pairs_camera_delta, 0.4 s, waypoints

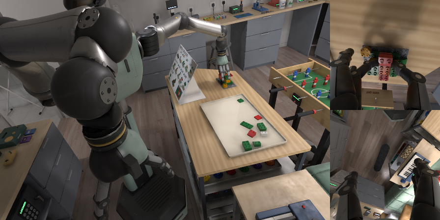R -59 156 391, 17 78 60, 71 -52 47, 126, tips 0 -75 145, 23 74 147, 0 74 147, -23 74 147. L 414 -263 1469, 17 79 59, -16 -56 81, 25, tips 0 23 144, 23 -77 145, 0 -20 145, -23 -78 145. Base. Camera 1631, -17 -78 -60

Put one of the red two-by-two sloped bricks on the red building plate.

R: position x=+0 y=+0 z=+0 rotation rx=+0.0 ry=+0.0 rz=+0.0 | L: position x=+0 y=+0 z=+0 rotation rx=+0.0 ry=+0.0 rz=+0.0 grip=+4 thumb thumb_x=+0 thumb_y=+4 thumb_z=+0 index index_x=+0 index_y=+0 index_z=+0 middle middle_x=+0 middle_y=-3 middle_z=+0 ring ring_x=+0 ring_y=+0 ring_z=+0 | base forward=+0 left=+0 turn_left=+0.0
